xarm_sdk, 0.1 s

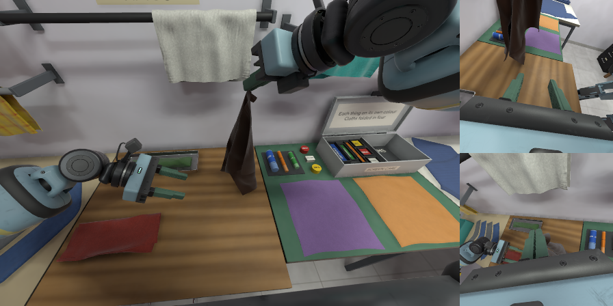R 517 -78 1186, 65 46 -61, 43 -88 -21, 2. L 442 105 950, -1 -87 -49, -100 0 0, 50. Base. Head -5 45. Camera 195 -7 1314, 70 -6 -71, -9 -100 0
right.set_servo_cartesian([517.3, -78.3, 1186.5, -160.7, -50.0, 11.1])
right.set_gripper_position(12)
left.set_servo_cartesian([442.4, 105.1, 949.6, 179.5, -60.3, -89.8])
left.set_gripper_position(389)
base.move(0.0, 0.0, 0.0)
head.move(-4.9, 45.1)

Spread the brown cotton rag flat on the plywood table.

right.set_servo_cartesian([517.0, -75.2, 1185.6, -150.8, -46.3, 1.7])
right.set_gripper_position(0)
left.set_servo_cartesian([440.2, 98.8, 952.6, 179.5, -65.6, -89.9])
